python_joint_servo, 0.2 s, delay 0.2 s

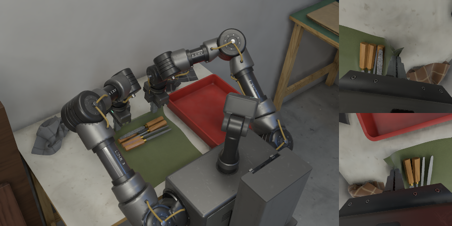R joints 131 8 -115 97 -66 29 89, 531 -78 54, 15 0 -99, -99 2 -15, 2. L joints 132 10 -117 98 -65 29 86, 535 94 54, 14 0 -99, 99 -2 14, 2. Torso joints 454. Base. Camera -457 659 1212, 56 -46 -69, -61 -79 3
right.servo_j([2.279, 0.147, -2.005, 1.701, -1.156, 0.507, 1.557])
right.gripper.move(0.002)
left.servo_j([2.296, 0.175, -2.043, 1.719, -1.127, 0.513, 1.504])
left.gripper.move(0.002)
torso.move(0.454)
base.move(0.000, 0.000, 0.000)

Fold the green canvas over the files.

right.servo_j([2.340, 0.182, -1.945, 1.933, -1.148, 0.312, 1.752])
right.gripper.move(0.000)
left.servo_j([2.356, 0.220, -1.980, 1.957, -1.119, 0.307, 1.695])
left.gripper.move(0.000)
torso.move(0.455)
